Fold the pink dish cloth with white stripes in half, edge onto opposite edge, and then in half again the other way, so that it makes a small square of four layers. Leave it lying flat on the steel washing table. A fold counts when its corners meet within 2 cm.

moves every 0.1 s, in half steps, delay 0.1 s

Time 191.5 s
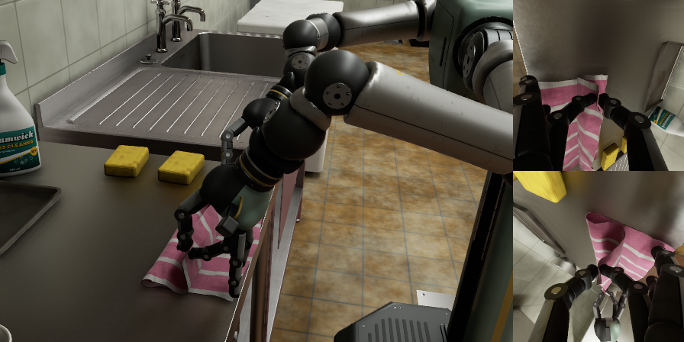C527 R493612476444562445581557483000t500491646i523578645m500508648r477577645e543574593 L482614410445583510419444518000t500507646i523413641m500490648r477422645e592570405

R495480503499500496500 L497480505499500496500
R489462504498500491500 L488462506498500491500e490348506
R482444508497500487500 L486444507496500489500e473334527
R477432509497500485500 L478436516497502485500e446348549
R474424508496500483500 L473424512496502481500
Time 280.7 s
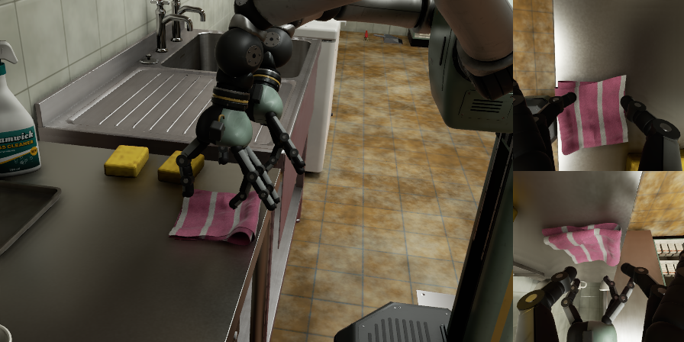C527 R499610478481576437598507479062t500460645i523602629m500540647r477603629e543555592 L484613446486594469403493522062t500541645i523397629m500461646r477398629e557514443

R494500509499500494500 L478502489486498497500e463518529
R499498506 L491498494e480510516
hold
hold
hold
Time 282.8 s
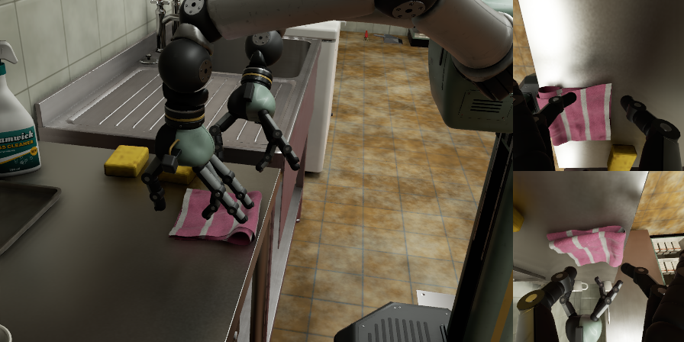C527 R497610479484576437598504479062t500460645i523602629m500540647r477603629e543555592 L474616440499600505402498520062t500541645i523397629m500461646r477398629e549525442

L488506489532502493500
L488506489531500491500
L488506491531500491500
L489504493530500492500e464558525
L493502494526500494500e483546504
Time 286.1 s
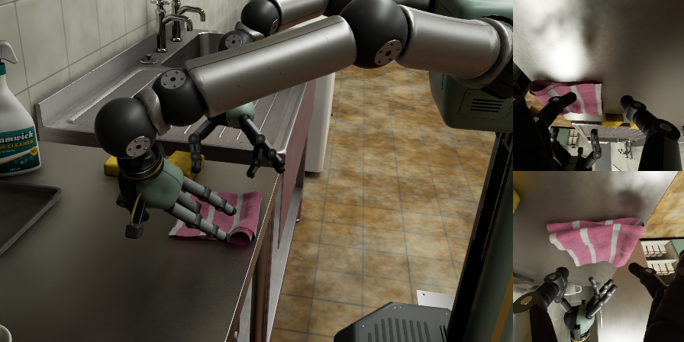C527 R490613473494577437600500490084t500448645i523602629m500550647r477603629e547549577 L468618435511586549402500521062t500541645i523397629m500461646r477398629e542541442

R496528501494502501500 L503496505
R498526500494502501500
R500518500
R503516503
R505516505
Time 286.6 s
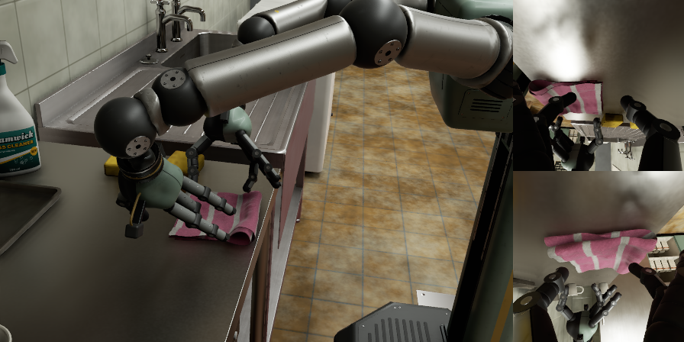C527 R488620473493574433599500489084t500448645i523602629m500550647r477603629e546556579 L468618436511586549402500521062t500541645i523397629m500461646r477398629e542541442

R505518507
R505516507
R506514510
R506512510
R505510507
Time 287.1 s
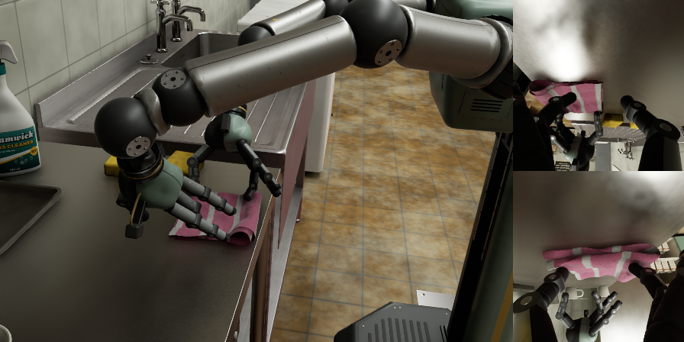C527 R489625474493574433599500488084t500448645i523602629m500550647r477603629e545558581 L468618435511586549402500521062t500541645i523397629m500461646r477398629e542541442

R505508505
R505506505
R505504505
hold
hold
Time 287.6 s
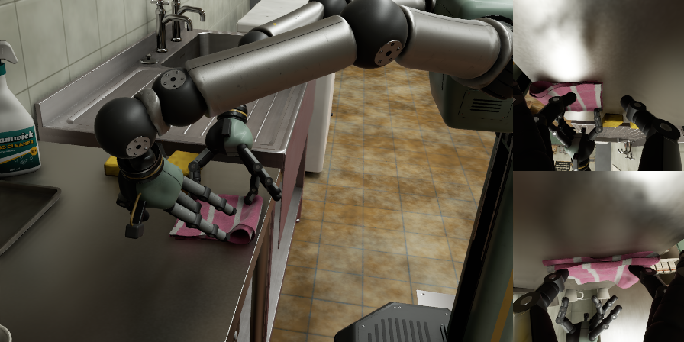C527 R489627475493574433599500489084t500448645i523602629m500550647r477603629e545560582 L468618435511586549402500521062t500541645i523397629m500461646r477398629e542541442

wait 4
R505498503
hold
hold
L505496503
L513496507492496500500t500504500m500496500
L520494513484492500500t500507500m500493500
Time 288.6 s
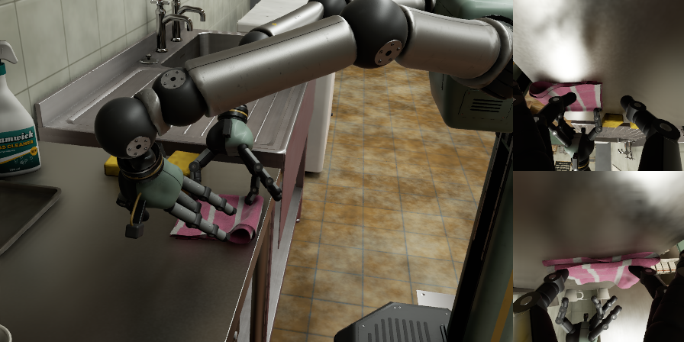C527 R489627475493574433599500489084t500448645i523602629m500550647r477603629e545559582 L468618436511586549402500521062t500541645i523397629m500461646r477398629e542540442

L527488516477490501500t500510500m500490500
L531490517473488502500t500512500m500488500
L531490517469486501500t500511500m500490500
L529492515469486501500
L529492515471486502500
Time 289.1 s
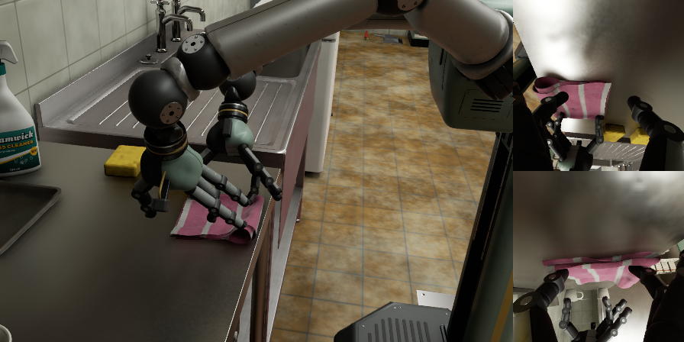C527 R490627475493574433599500489084t500448645i523602629m500550647r477603629e545559582 L475617439505596528400503509089t500554645i523397629m500447647r477398629e550517447

L531494515471486502500e514464522
L529492517471488502500e511476513
L529494517473488500500e506486508
L526504514480490500500e502498502
L522514511486494499500e497510493
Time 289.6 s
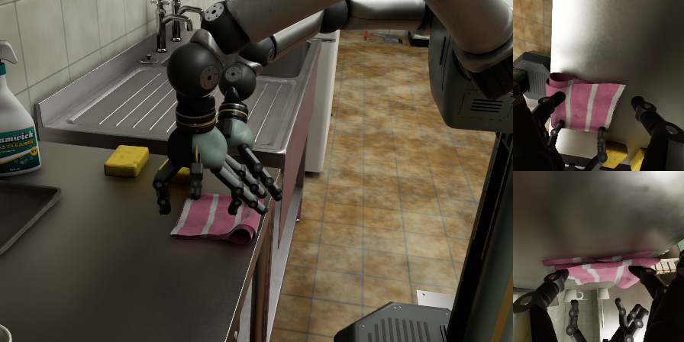C527 R490627475493574433599500489084t500448645i523602629m500550647r477603629e545560582 L483616442502600502400502496093t500556645i523397629m500446647r477398629e555510449

L517520508e494516488
L511520505e492516488
R504498501 L507518504e492518488
L507518506e492520488
L507516504e492520490
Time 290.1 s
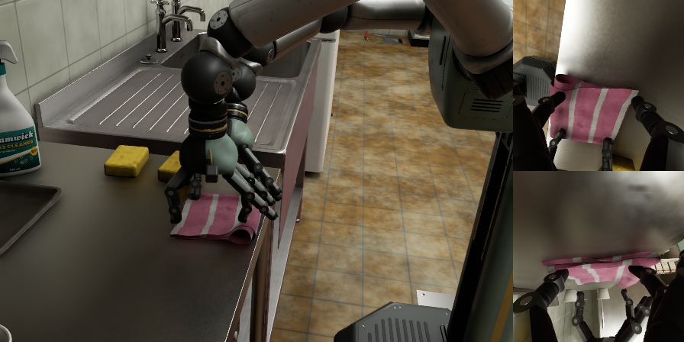C527 R490627475493574433599500489084t500448645i523602629m500550647r477603629e545560582 L486622443503600498400503494093t500556645i523397629m500446647r477398629e555514445

L505514503e494518490
L505512503e494518490
L507510506e494516490
L507510506e496516491
R503500503 L507508506e496516491
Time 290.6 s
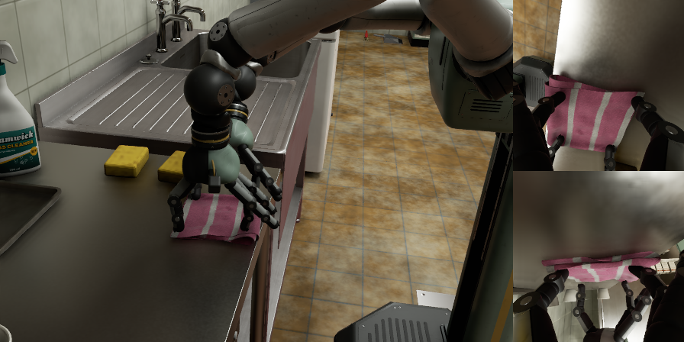C527 R490627475493574433599500489084t500448645i523602629m500550647r477603629e545560582 L487626444503600498400503494093t500556645i523397629m500446647r477398629e554517442

L505506505500500502500e495514493
R502500502 L505504503e495514493
L505502503e495514495
R503500503 L503502503e493514496
L502500502e492510498
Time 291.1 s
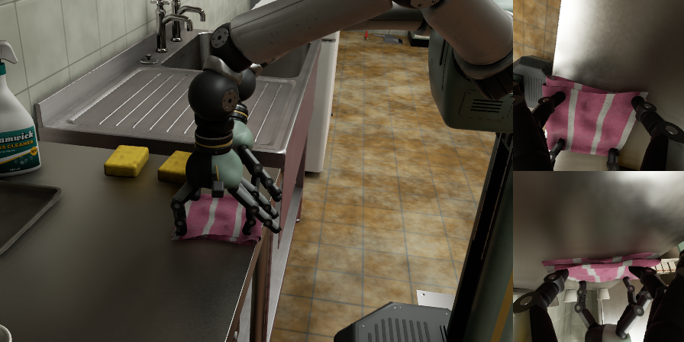C527 R489628475493574433599500489084t500448645i523602629m500550647r477603629e545560582 L488628445502600498400502494093t500557645i523397629m500446647r477398629e555519440

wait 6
L502500500
hold
hold
R502500500498500498500 L502500502
Lm500499500
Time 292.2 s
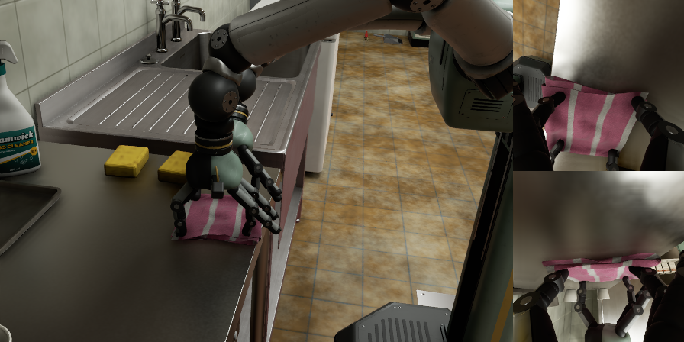C527 R490628475492574433599500489084t500448645i523602629m500550647r477603629e545560582 L487628445502600498400502494093t500557645i523397629m500446647r477398629e555520439

R502500502 L500500502
R499500504t500499500 L497500503
R494500507 L495500505
R490500508t500498500 L490500508t500501500
R488500508 L488500510
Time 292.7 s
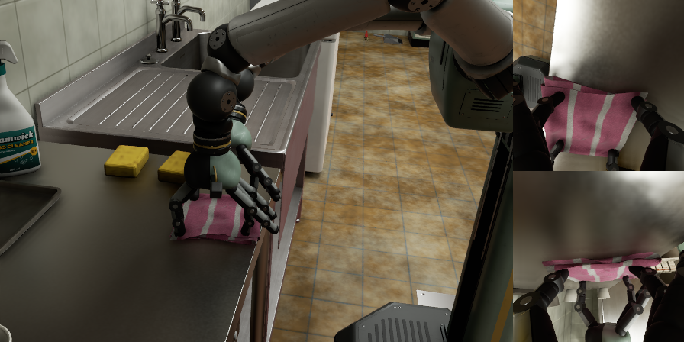C527 R488628475493573432599499489084t500448645i523602629m500550647r477603629e545560581 L486628445502600498400502494094t500556645i523397629m500445647r477398629e553521440

R488500508 L486502509
R488500508 L486500507t500501500
R490500506 L488500506
R492500506 L492502506
R497500505 L497500505t500501500
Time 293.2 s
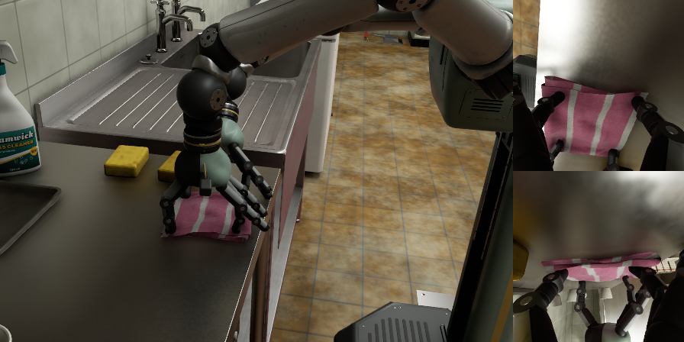C527 R484628477493573432599499489085t500447645i523602629m500550647r477603629e546561579 L482628447502600498400502494094t500556645i523397629m500445647r477398629e550521443

hold
hold
hold
R502496500 L502498500
R504492501 L502492500500500500500
R505476503 L502476500t500501500
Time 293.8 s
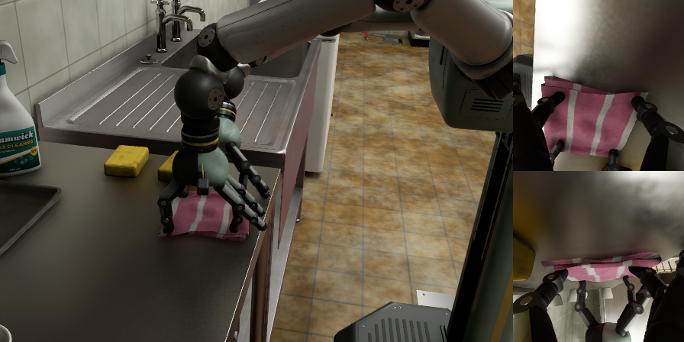C527 R484627477493574433599499489085t500447645i523602629m500550647r477603629e546560579 L482628447502600498400502494094t500557645i523397629m500445647r477398629e550521443

R508456508t500500499 L502458498
R512440511t500501500 L500442498500502500500e506492501
R515438516502500500500 L499438496504502501500t500499500e504496499
R521444523506502499500 L487452483515506499500e496504501
R527452535513506499500 L476468472523512497500
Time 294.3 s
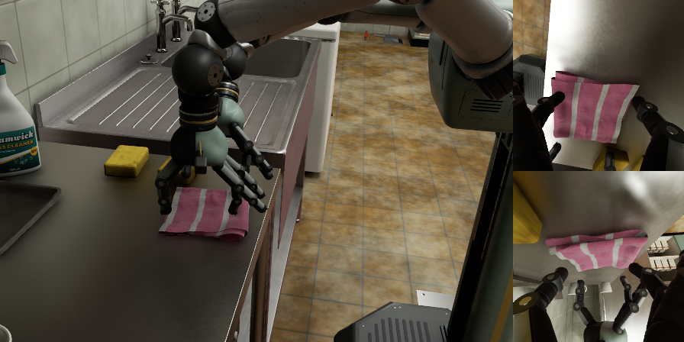C527 R486615480493574434599499488085t500447645i523602629m500550647r477603629e545551585 L481616446502600501400502495095t500557645i523397629m500445647r477398629e553518443

R530456542515506499500 L470480469527516498500
R531458544515506499500 L468480470531516499500
R533458544515506499500 L470480469531516499500
R533460542515506499500 L472480469529516500500
R533460542515506499500e513452515 L472480471529516500500e452568522
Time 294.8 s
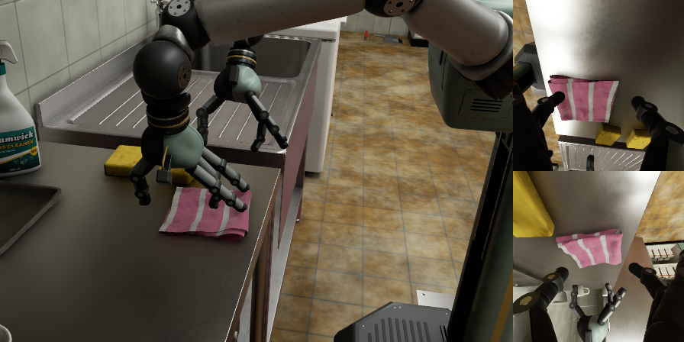C527 R493604491489583445598501482085t500448645i523602629m500550647r477603629e545538595 L472610437506596528401503510094t500557645i523397629m500445647r477398629e544527448

R530464540515506499500 L473480473529514500500e461582510
R522472530511504498500 L480484479523512499500e482572490
R516480520507502497500 L493490484515508499500e499548475
R510490510504502499500 Le504524484
L504494501
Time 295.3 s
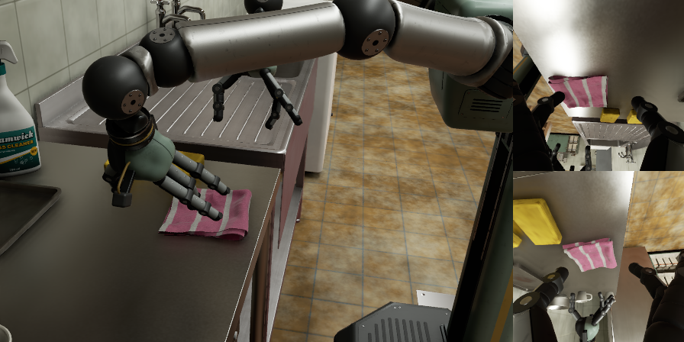C527 R499596499488588453597502478085t500448645i523602629m500550647r477603629e548530598 L466607431511589545402500522094t500557645i523397629m500445647r477398629e540540446

hold
hold
hold
hold
L507498504
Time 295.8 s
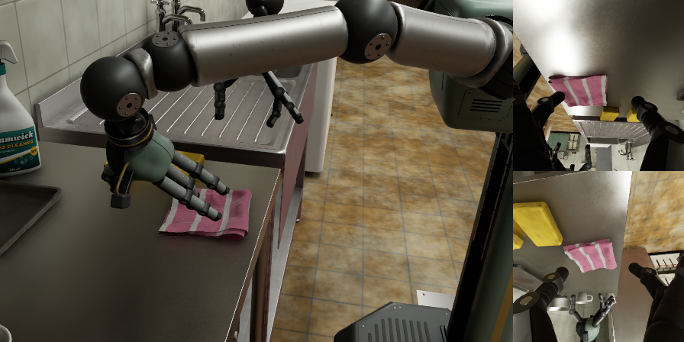C527 R499596499487588454597502477085t500448645i523602629m500550647r477603629e548530598 L465606431510589545402500522094t500557645i523397629m500445647r477398629e540540446

R504498501
hold
hold
L505498503
hold
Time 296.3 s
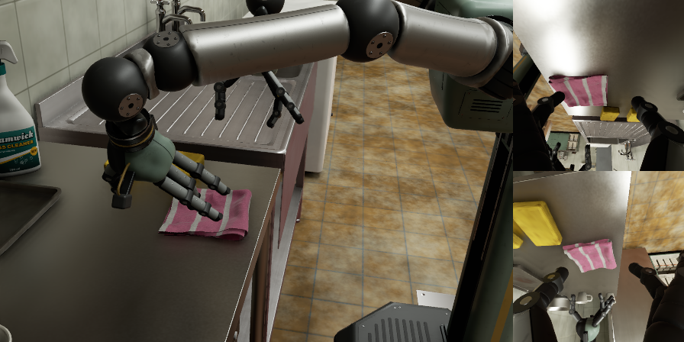C527 R499596499487588454597502477085t500448645i523602629m500550647r477603629e548530598 L466606431510589545402500521094t500557645i523397629m500445647r477398629e540540446

hold
hold
hold
hold
hold
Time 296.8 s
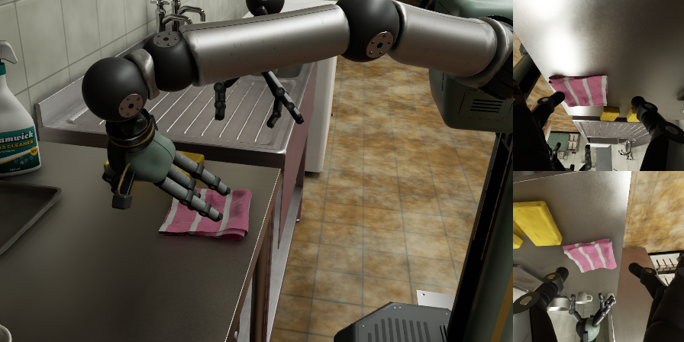C527 R499596499487588454597502477085t500448645i523602629m500550647r477603629e548530598 L466606431510589545402500521094t500557645i523397629m500445647r477398629e540540446

done
